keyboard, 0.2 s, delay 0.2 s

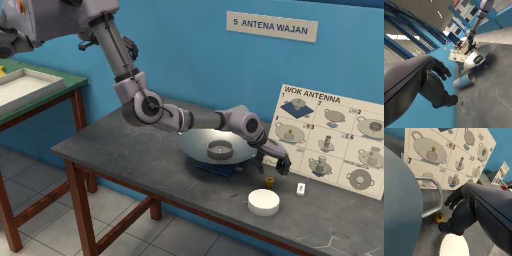R 243 784 1122, 0 100 0, 97 0 25, 44, tips 15 17 124, 23 76 125, 5 76 125, -13 77 122, -34 77 109. L -279 573 1609, 54 84 -5, -73 50 46, 49, tips 15 -15 124, 23 -79 125, 5 -79 125, -14 -79 122, -35 -80 109. Base. Camera 1642, -1 49 87, 100 2 0

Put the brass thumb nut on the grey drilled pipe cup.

R> f17
